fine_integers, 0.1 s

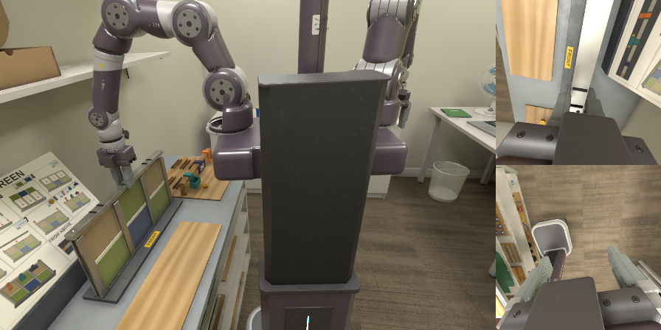R 296 -355 333, 0 0 -100, 0 -100 0, 94. L 90 543 252, 1 0 -100, 15 99 0, 26. Base. Camera -637 115 683, 88 4 -47, 2 -100 -5
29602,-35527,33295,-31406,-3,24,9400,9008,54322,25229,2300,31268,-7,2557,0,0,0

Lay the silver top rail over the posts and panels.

29595,-35497,33306,-31412,-1,7,9400,9042,54301,24043,2310,31263,26,1714,-4,2,0
